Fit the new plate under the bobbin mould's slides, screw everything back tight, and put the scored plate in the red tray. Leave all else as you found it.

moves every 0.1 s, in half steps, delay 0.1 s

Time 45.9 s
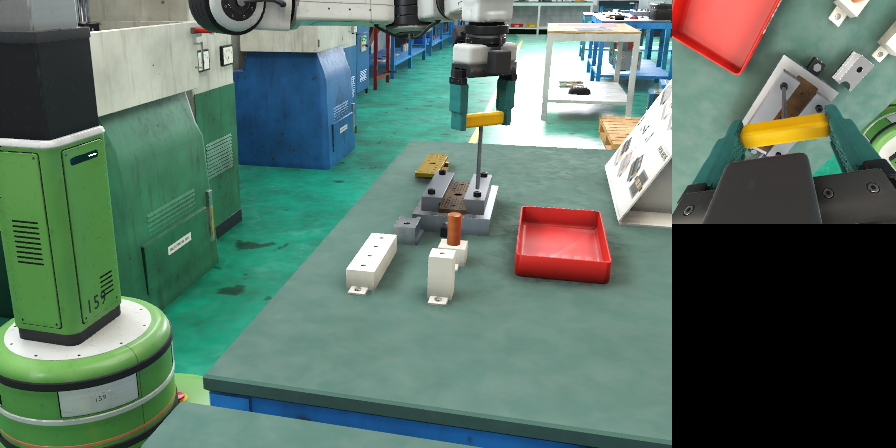C519 R560556550500600500409500459083e535510628

R500500500500608500500
R500498500500608500500
R500498500500608500500
R498498498500608500500e500494502
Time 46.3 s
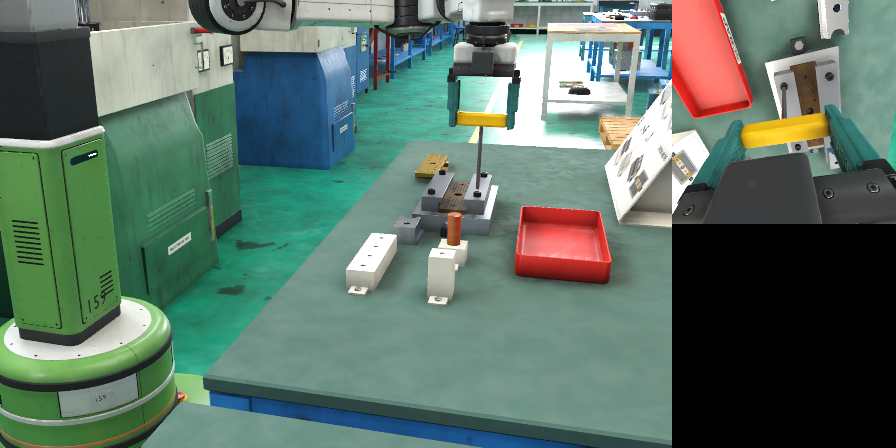C519 R560555550500600500407500537083e536511627

R498500498500608500500
R500500500500608500500
R500498500500608500500e500498500
R498498500500608500500
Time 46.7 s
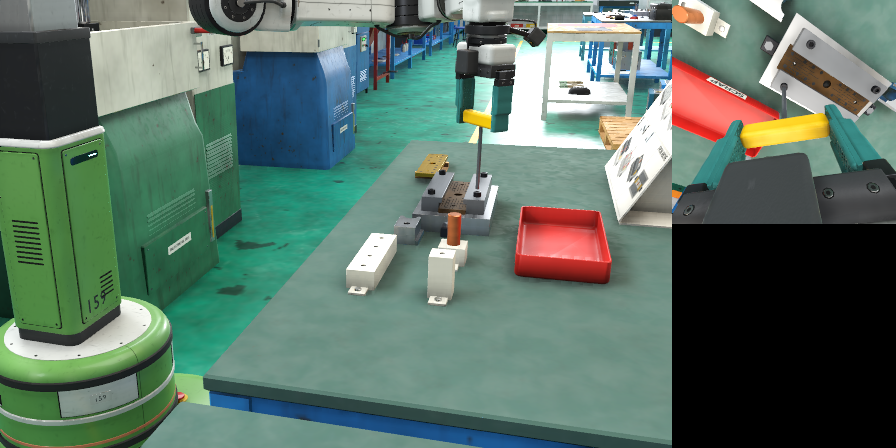C519 R560556550500600500463500593083e536511627

R498500500500608500500e500494500
R500500500500600500500
R500498500500562500500
R498498500498522500500
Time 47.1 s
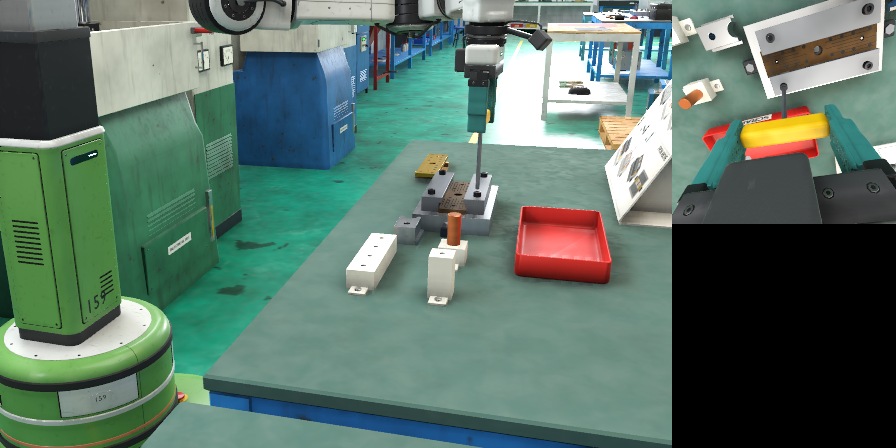C519 R560556550500600500532500595083e536510627

R498498500500504500500
hold
R500500500500500500500
R500506500
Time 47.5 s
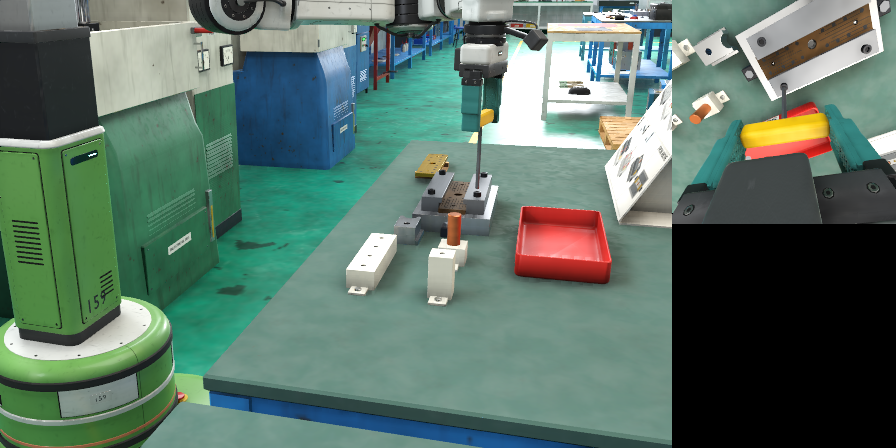C519 R560555550500600500549500587083e536510627

R502510498500496500500
R502512498500490500500
R500510500500478500500
R500508500500444498500e498502506
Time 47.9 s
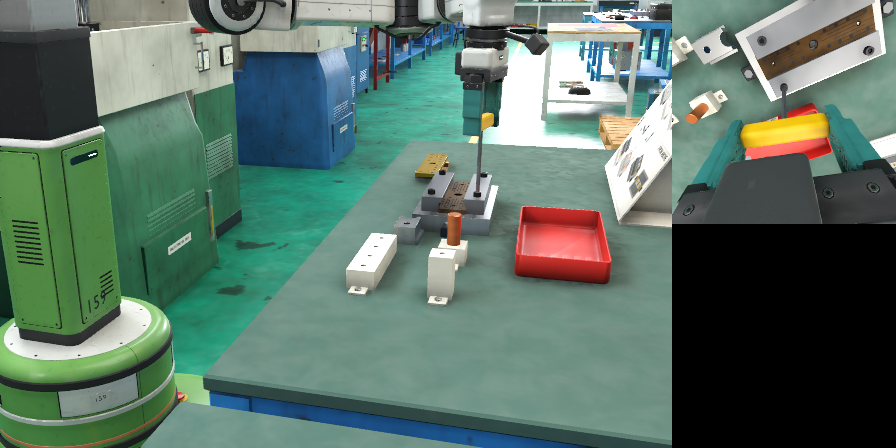C519 R560557549500600500547500588083e536511627

R500502500500412498500e500500500
R502502500500396500500
R502502500500390500500e500502500
R502502500500390498500
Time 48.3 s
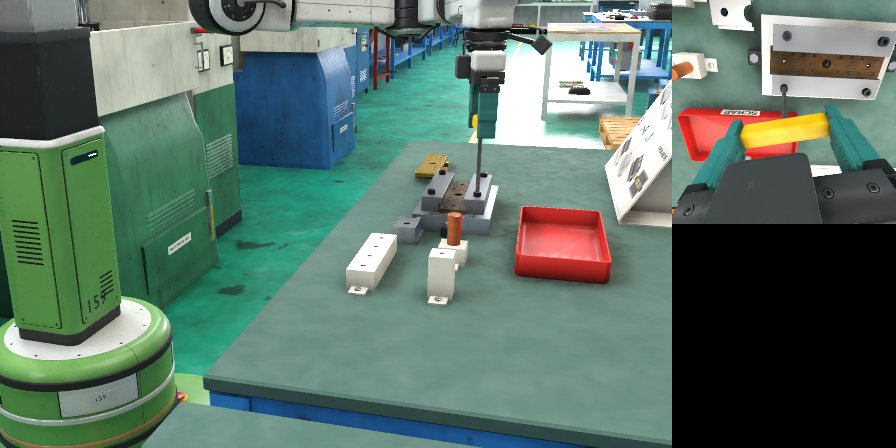C519 R560558549500600500491500600083e536512627

R500502500500390498500
R500502502500390498500e498506504
R502502502500390500500e498494506
R502502502500390500500e498494506
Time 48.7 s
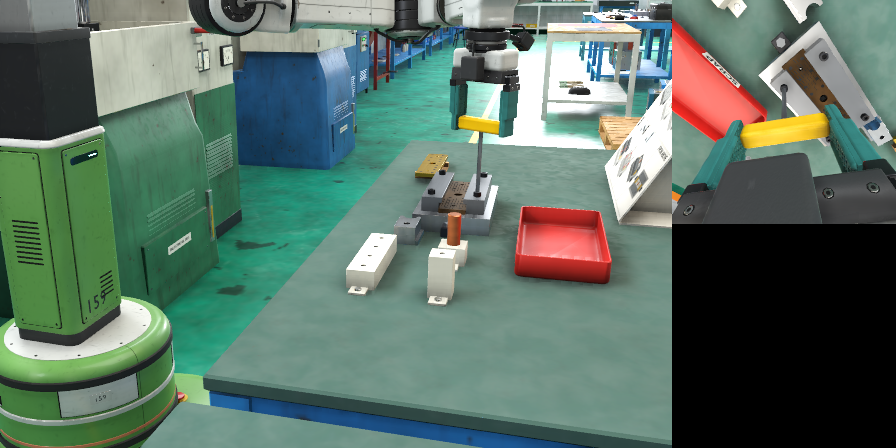C519 R560558550500600500421500562083e536513627

R500502500500390500500
R500502500500390498500e500492500
R500502500500392498500e500482502
R500502502500392500500
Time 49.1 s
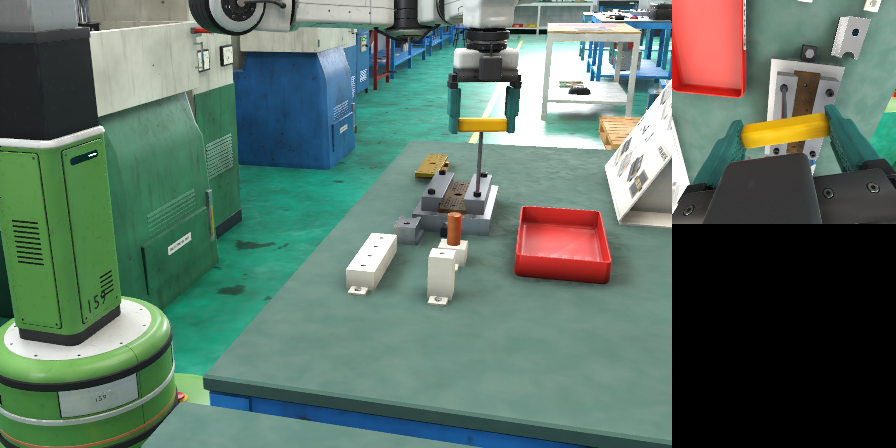C519 R560558550500600500401500485083e536512627

R500502502500390500500e498504504
R500502502500390500500
R498502500500390500500e500500500
R498502500500392500500
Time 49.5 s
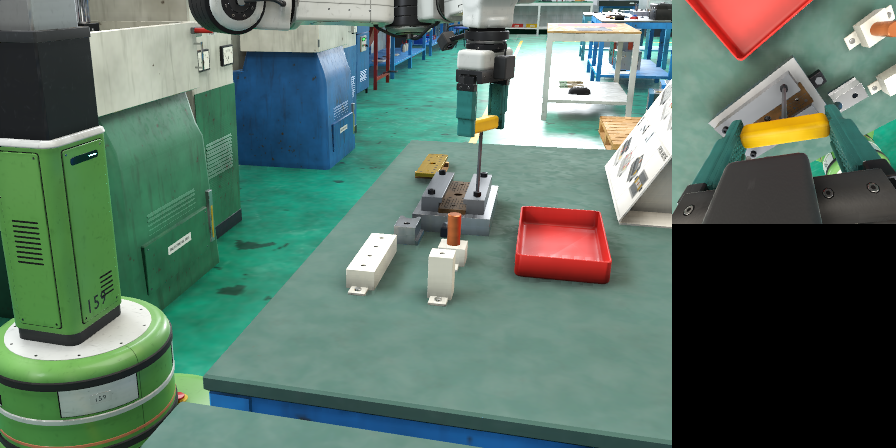C519 R560558550500600500443500418083e535511628

R498502500500392500500
R498502500500392500500e500508498
R498502500500390500500
R500502500500390500500e500502500
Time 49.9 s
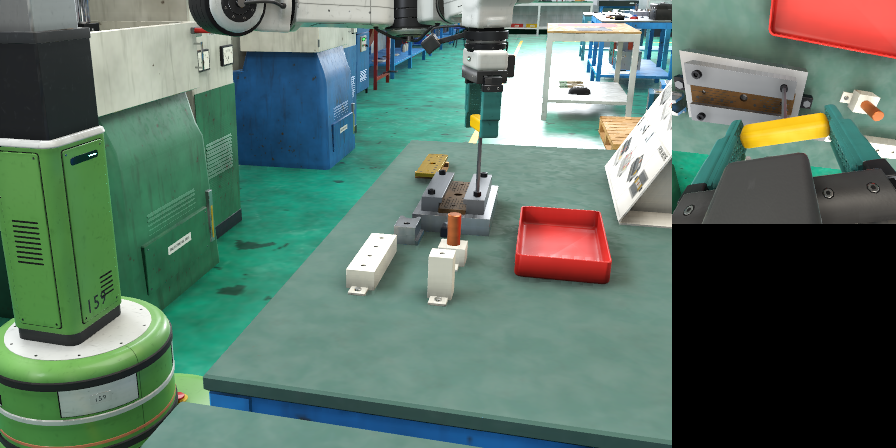C519 R560558550500600500520500402083e535512628

R500502500500392500500
R500502498500392500500
R500502498500392500500e500506500
R500502498500392500500
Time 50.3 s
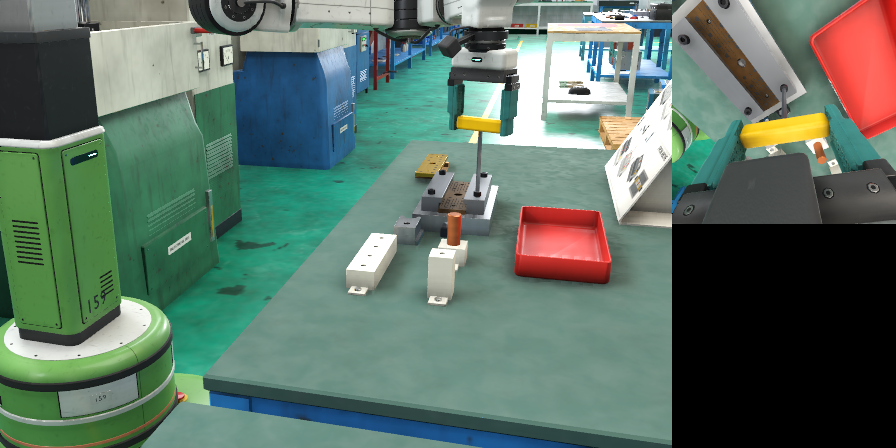C519 R560558550500600500585500448083e535513627

R500500500500400498500
R500492500500450498500e500496500
R500484500500508500500e500476504
R500484500500558500500e500474504
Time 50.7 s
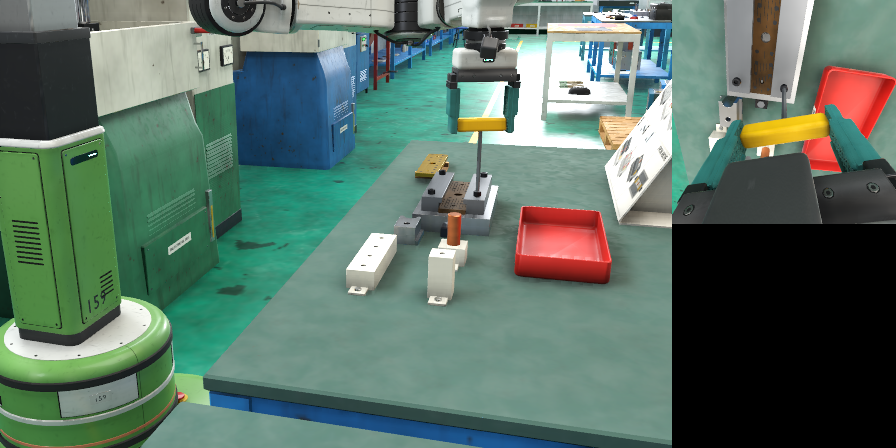C519 R560557550500600500600500508083e536514627

R498494500500592500500e500488502
R498498502500606500500
R500498502500606500500
R500498500500606500500
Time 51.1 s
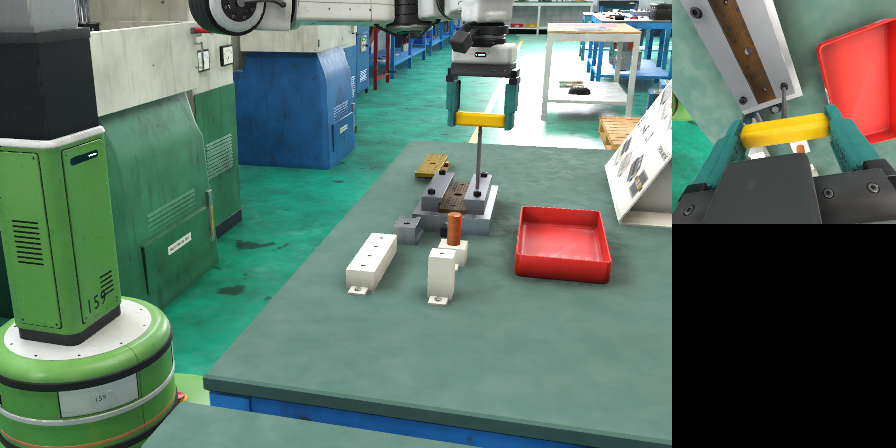C519 R560556550500600500587500451083e536510627

R500498500500608500500
R500498502500608500500
R500500502500608500500e500494500
R500500500500608500500
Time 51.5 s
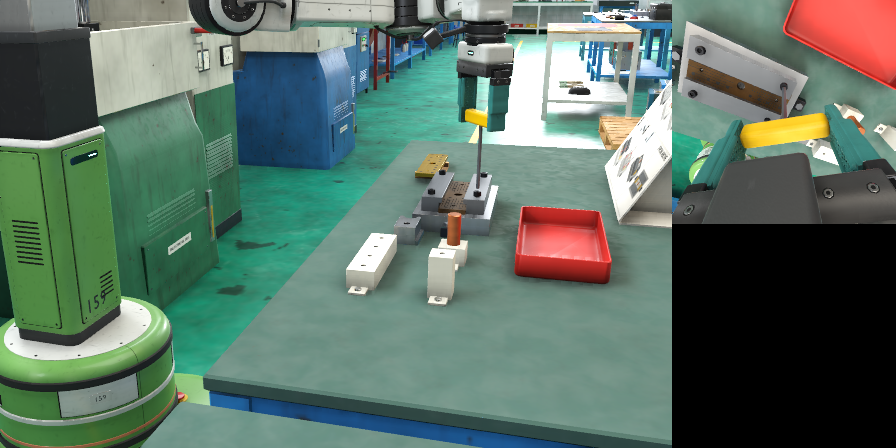C519 R560555550500600500526500403083e535511628

R502498500500608500500
R502498500500608500500e500498500
R500500500502608500500
R500500500500608500500
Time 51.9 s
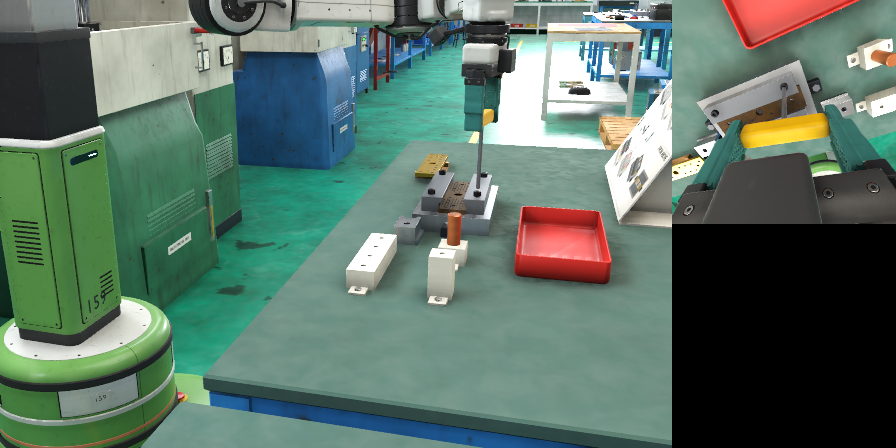C519 R560555550500600500457499410083e535511628

R500500498500608500500
R500498500500606498500
R500498498500608498500
R500498500500608500500
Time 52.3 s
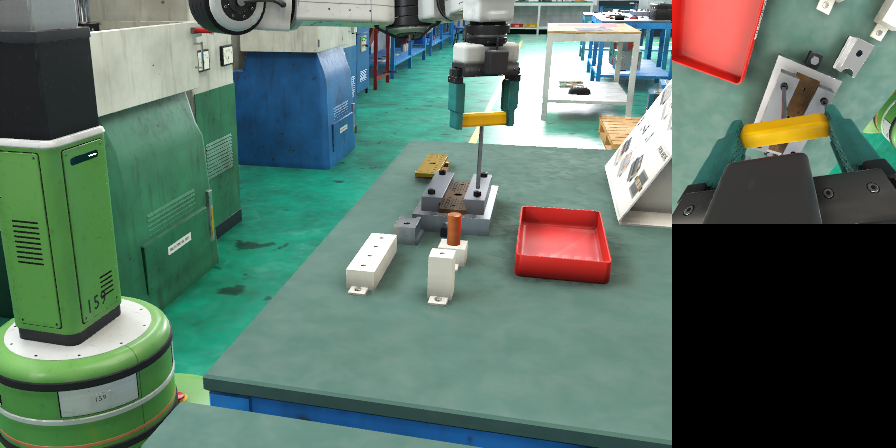C519 R560555550500600500402500478083e536511627

R500500498500608500500e500492502
R500500498500608500500
R500498500500608500500
R500498500500608500500e500496500
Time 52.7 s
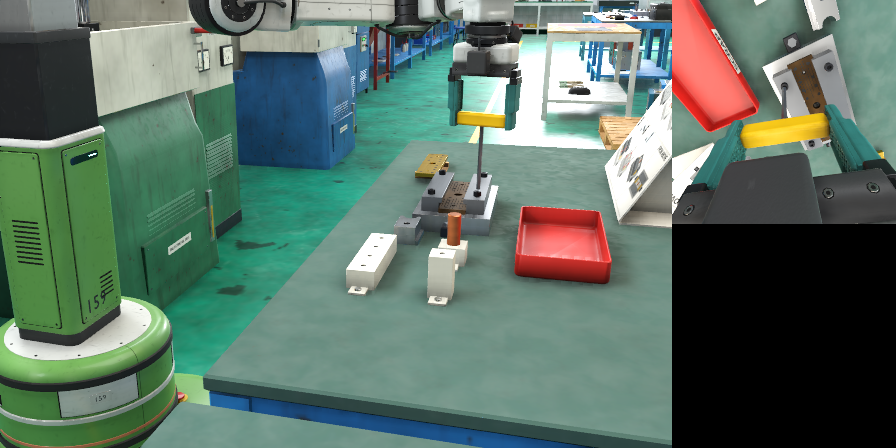C519 R560556550500600500417500556083e536510627

R498500500500608500500
R498498498500608500500
R498498498500608500500e500498500
R498498500500608500500
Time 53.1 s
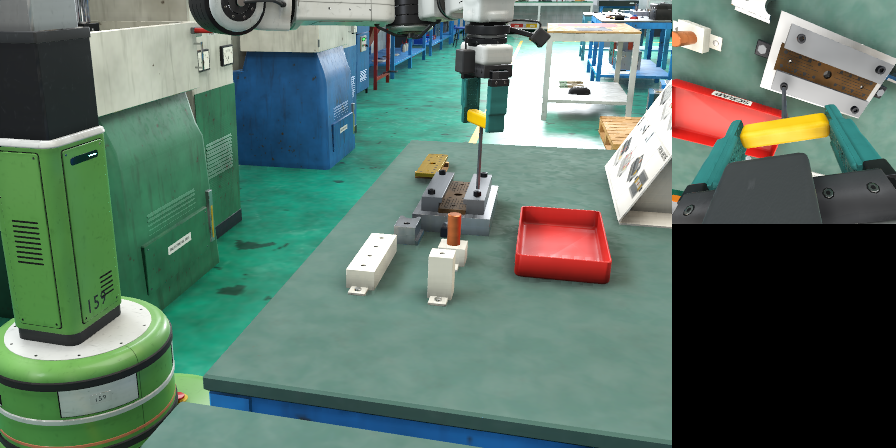C519 R560555549500600500483500599083e536510627

R498500500500600500500
R500500500500562500500
R500498500500522500500
hold
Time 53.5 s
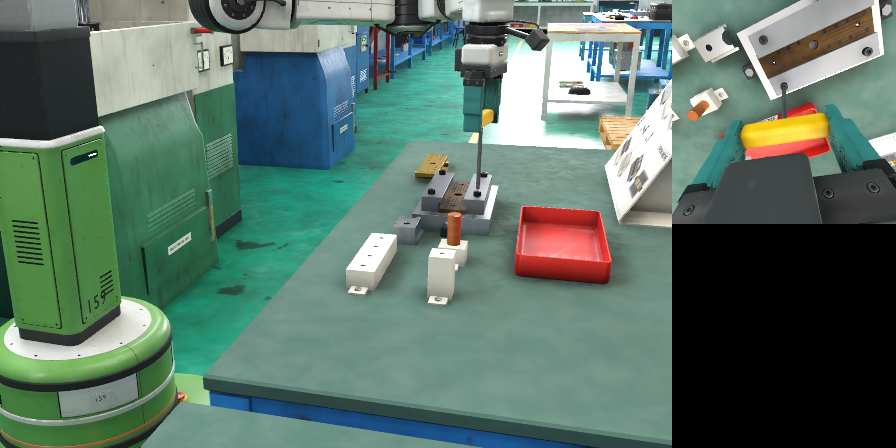C519 R560555549500600500548500588083e536510627

hold
R498504500
R498508498500498500500e500496502
R500512498500492500500
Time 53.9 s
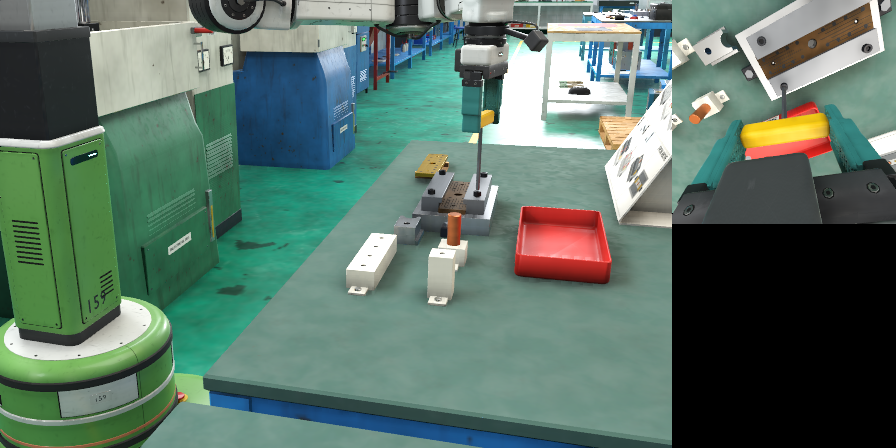C519 R560556549500600500549500587083e536511627

R500510500500480500500
R500506500498444500500
R500502500498410500500e498502504
R502502500500394500500
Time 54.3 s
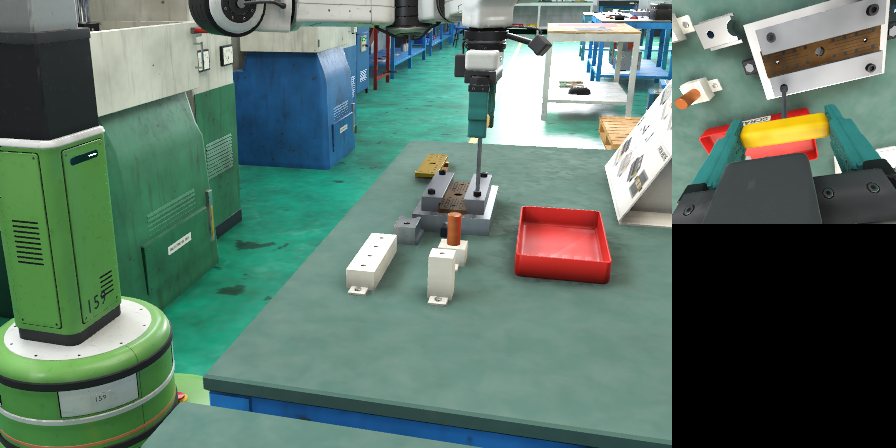C519 R560558549500600500530500595083e536511627

R502502500500392500500
R502502500500392500500e500498500
R500502500500390498500e498490506
R500502500500390498500
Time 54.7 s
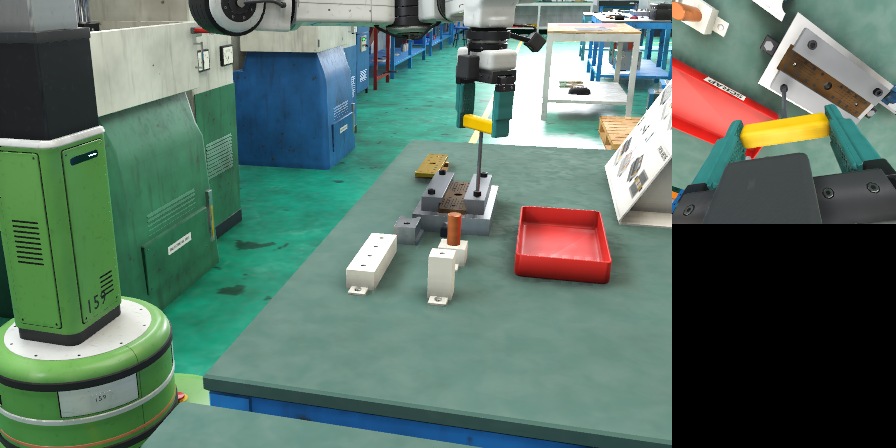C519 R560558550499600500444499583083e536511627

R500502500500392498500e500502500
R502502502500392500500
R500502502500390500500e498504504
R500502502500390500500
